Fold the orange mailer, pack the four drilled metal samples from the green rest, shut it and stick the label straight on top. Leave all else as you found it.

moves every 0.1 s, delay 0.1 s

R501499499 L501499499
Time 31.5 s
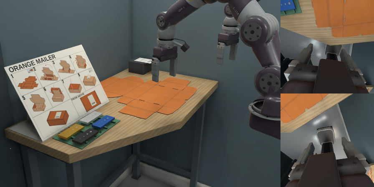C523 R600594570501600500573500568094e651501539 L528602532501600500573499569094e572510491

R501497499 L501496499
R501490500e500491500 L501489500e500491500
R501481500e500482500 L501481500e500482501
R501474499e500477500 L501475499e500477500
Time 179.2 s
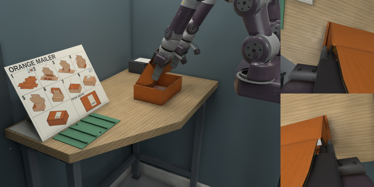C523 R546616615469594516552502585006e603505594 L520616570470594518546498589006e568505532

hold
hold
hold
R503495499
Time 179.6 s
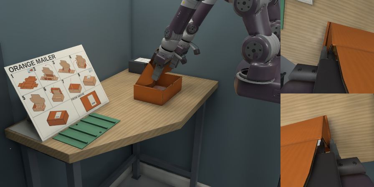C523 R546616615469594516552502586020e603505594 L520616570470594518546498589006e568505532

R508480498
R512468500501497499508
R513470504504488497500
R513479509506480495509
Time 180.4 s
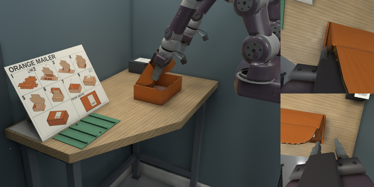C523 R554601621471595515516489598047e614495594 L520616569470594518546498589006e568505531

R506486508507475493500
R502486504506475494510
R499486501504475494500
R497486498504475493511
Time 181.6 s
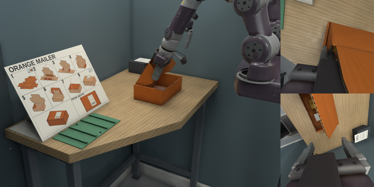C523 R549586616485598509420482558094e614492593 L520616569470594518546498589006e568505531

R492505460501492500500
R500507464500496500500
R503504479
hold
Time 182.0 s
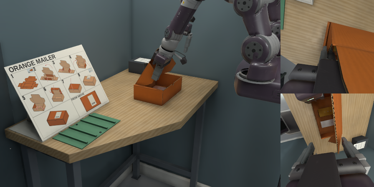C523 R546588601485598509414482548094e612493587 L520616569470594518546498589006e568505532

R501500500
hold
hold
L501499500500500500500
hold
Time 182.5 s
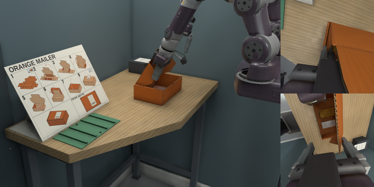C523 R546588601485598509414483548094e612493586 L520616569470594518546498589006e568505532

hold
hold
hold
L501499500500500500514
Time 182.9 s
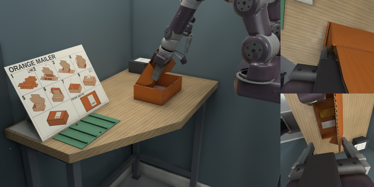C523 R546588601485598509414483548094e612493586 L520616569470594518546498589006e568505531

hold
hold
hold
L507496496
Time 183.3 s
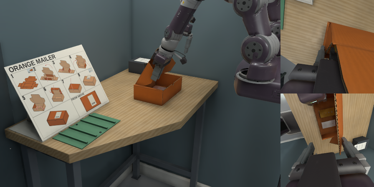C523 R546588601485598509414483548094e612493586 L520616570470594518546498589020e568505532

L517490490500501500500
L519486485499501499500
L511488483498501497500
L498490479495501493500
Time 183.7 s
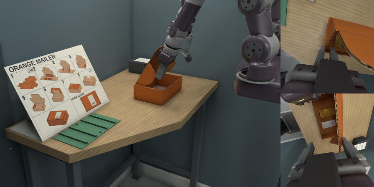C523 R546588601485598509414483548094e612493586 L525612565471594517547498588020e572501528

L487492473493501490500
R507505496 L482491468492501488500
R520513488499500499500 L480490465492502487500
R530519482499500498500 L475487474494501490513
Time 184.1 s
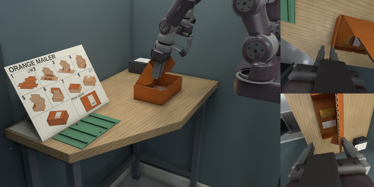C523 R548590600485598509414483548094e612492586 L520608554485599509548499588020e567498524

R532522480498500496500 L464485494497500497500
R530525481497500494500 L457486512499500502515
R527529483496500494500 L455489521500500503500
R525532484496500494500 L460495528501500503514
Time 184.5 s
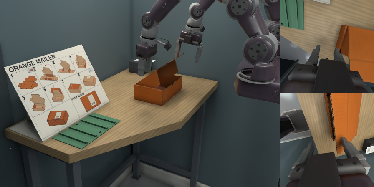C523 R559598593490599506414488549094e614492584 L507603552491599506549499587047e559502523

R523533486496500494500 L467503536502500504500
R522535488497500494500 L475510542502500505514
R518537490498500496500 L480514545502500504500
R513530493498500498500 L487517547503500504504
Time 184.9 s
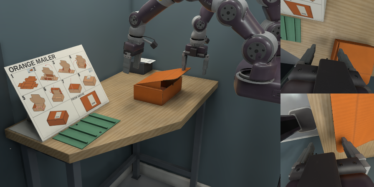C523 R569615587499600501413498549094e609497583 L491605568486599507549500587075e552513530

R507514497 L497518548503500504500
L508518547503500505500
R502499500500500500500 L517517546503500505500
R501499500 L522518545502500504500
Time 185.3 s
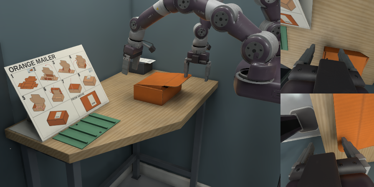C523 R571620585500600500413500549094e604501583 L490612585483598510549500587080e550525541

L523519545502500504500
L523523541
L524528536
L523532526500500498500
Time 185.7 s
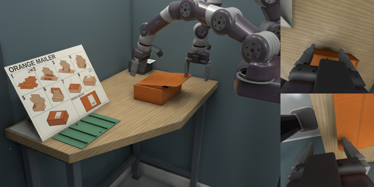C523 R571620585500600500413500549094e604501583 L500622605478597511549501587080e554533552

L519535513499500495500
L513529504499500495500
L506515500
L502503499500500500500
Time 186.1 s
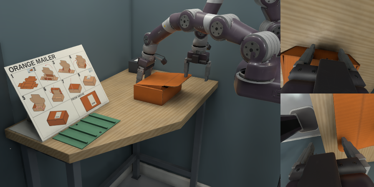C523 R571620586500600500413500549094e604501583 L507635610484598509549500587080e556546557

hold
hold
R504512497
R506524496
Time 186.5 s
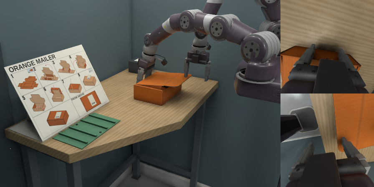C523 R571620586500600500413500549094e604501583 L507635610483598509549500587080e556546557

R505530497
R503530498
R502531499
R504532499501500500500
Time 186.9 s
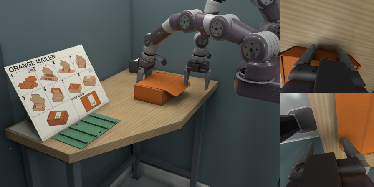C523 R572632585499600501413499549094e598508583 L507635610483598509549500587080e556546557

R502525500503500504500
R499516500504500508500 L501499500
R496505501504500508500
R493493504504500507500
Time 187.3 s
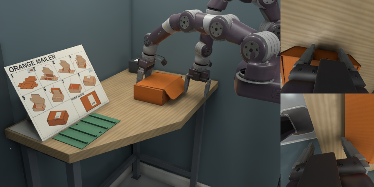C523 R572641585491599505413490549093e597517581 L507635610483598509549500587079e556546557

R489483506
R487477507501500502500
R485474507500500500500
R485474508499500499500
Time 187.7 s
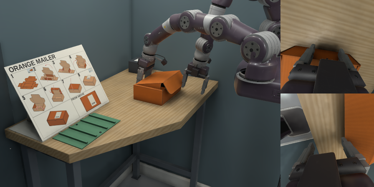C523 R568635587487599508414485548093e602514581 L506635610483598510549500587079e556547557

R484478508
R483484509
R480490511
R479497512e487503508 Le500503500
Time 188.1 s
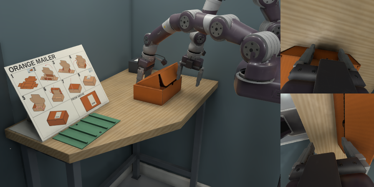C523 R561627591488599507414486549093e600508584 L506635610483598510549500587079e556546557

R485506508501500502500
R494514503502500504500
R501517499502500504500
R505515497502500503500
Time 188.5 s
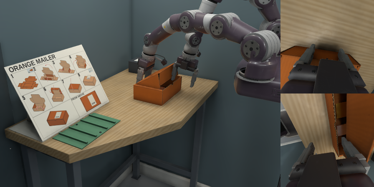C523 R556630594486599508414484548093e596510586 L506635610483598510549500587079e556547557

R504509497
hold
R501500499
hold
L500497498500500501477
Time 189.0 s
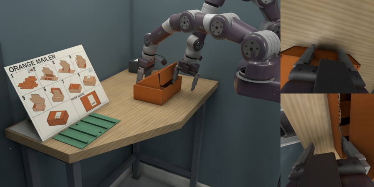C523 R557634593483598510414481548093e597514585 L506635610483598510549500587079e556547557

L495483492501500503500
L489468485503500505460
L488461479504501504478
L491464475504501501476
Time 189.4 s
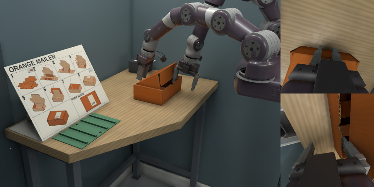C523 R557634593483598510414481548093e597514584 L503627607479597512549499587034e556539555

L495469470504501498500
L500473466504501495488
L506477465503502491500
L511481467503502489500
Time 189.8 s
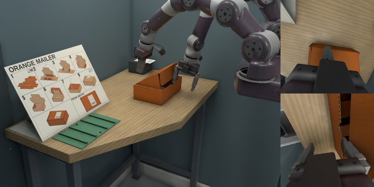C523 R557634593483598510414481548093e596514585 L502615594482597519550492586000e555523545

L515489471502502486500
L519496475501501485500
L521508480501501489500
L520518485
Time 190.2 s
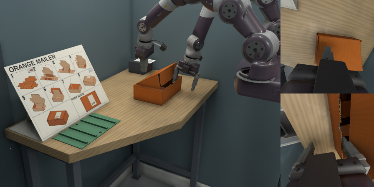C523 R557634593483598510414481548093e596514585 L508611583500597522549480585000e554516536

L516521490
R501498500 L511518494
R502487500 L507512497
R505475498 L504507498
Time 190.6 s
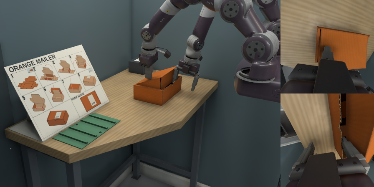C523 R558633593484598510414481548093e596514585 L513619579502597523549479584000e554516535

R512473493 L504507498
R520478490 L505510498
R528479497499500499500 L504512498
R532478509498500498500 L504513498
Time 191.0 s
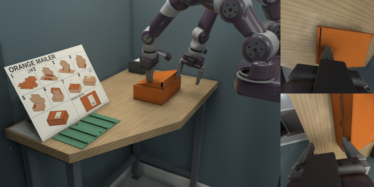C523 R563624591483598510414481548094e603506583 L514622579503597523549479585000e554517535

R525479522498500497500 L503513499
R515481531499500496500 L502512499
R508480538499500496500 L501509500
R506479543499500496500 L501507500
